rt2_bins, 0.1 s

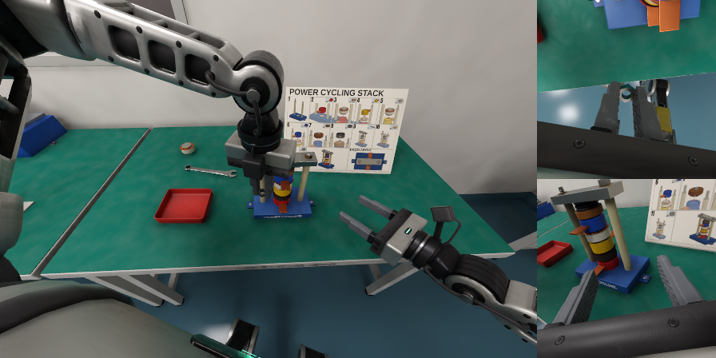R 413 -98 134, 57 80 -18, 82 -58 0, 68. L 347 110 204, 0 0 -100, -1 -100 0, 16. Base. Head 17 46. Camera 117 24 491, 66 21 -72, 30 -95 0

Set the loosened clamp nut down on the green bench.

0 128 128 128 128 128 128 97 125 127 108 128 129 91 255 128 128 128 128 128
